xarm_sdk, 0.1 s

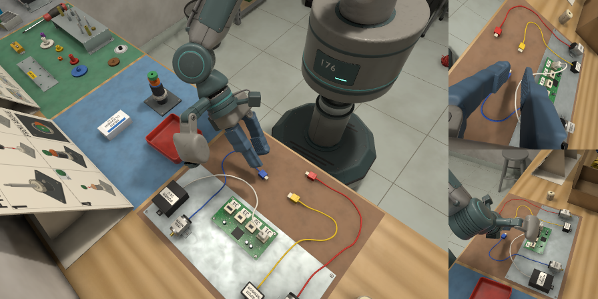R 651 31 87, 10 66 -75, 97 10 23, 24. Camera 919 219 650, -37 -39 -84, -62 78 -9
arm.set_servo_cartesian([650.7, 31.4, 86.5, 163.0, -38.7, 107.0])
arm.set_gripper_position(228)

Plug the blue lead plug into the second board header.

arm.set_servo_cartesian([645.9, 24.9, 79.0, 164.9, -46.2, 100.7])
